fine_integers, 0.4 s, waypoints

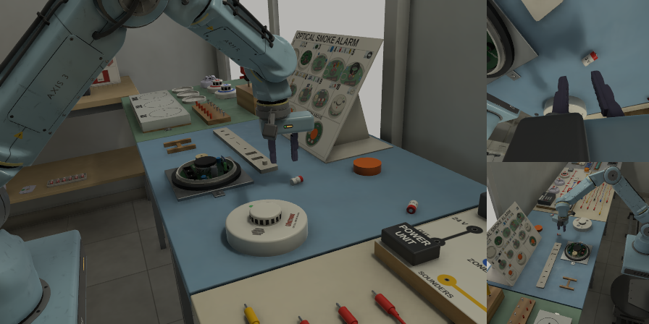R 601 101 67, 0 0 -100, 97 -26 0, 33. Base. Camera 301 -621 384, 28 88 -38, 94 -34 -9
60073,10125,6748,-24884,-19171,82,3264,0,0,0

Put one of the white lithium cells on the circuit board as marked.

62507,8617,4948,-19623,-24541,-27,3201,0,-42,1
